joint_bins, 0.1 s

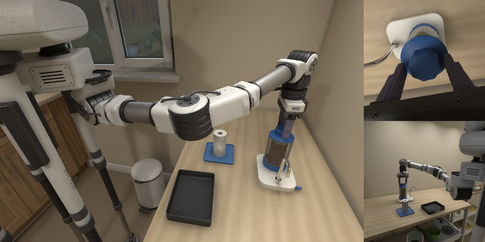R joints 50 96 -81 69 -87 100 -134, 843 -161 195, 1 0 -100, 44 90 0, 59. Torso joints 676. Base. Camera 406 -607 555, 16 85 -50, 97 -22 -6

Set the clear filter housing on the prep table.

128 126 130 128 125 130 168 136 128 128 128 128
